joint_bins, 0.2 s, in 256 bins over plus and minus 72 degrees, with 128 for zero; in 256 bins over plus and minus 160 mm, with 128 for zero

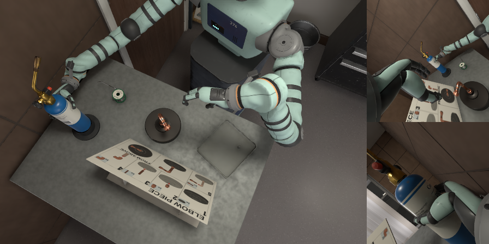R joints 60 31 -8 47 129 -39 20, 761 -216 217, 31 94 11, 95 -32 1, 64, tips 12 4 104, 17 84 105, 3 79 106. L joints 68 53 0 112 125 -111 43, 469 163 373, 20 -28 -94, -53 77 -35, 53, tips 13 -7 104, 17 -72 105, 3 -72 105. Torso joints 233. Base. Camera 689 314 979, -23 -22 -95, -68 74 -1

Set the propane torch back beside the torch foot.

128 127 129 126 129 127 126 156 128 128 128 128 128 128 128 128 128 128 128 128 128 128 128 128 166 128 128 128 128 128 128 128 128 128 128 128 128 128
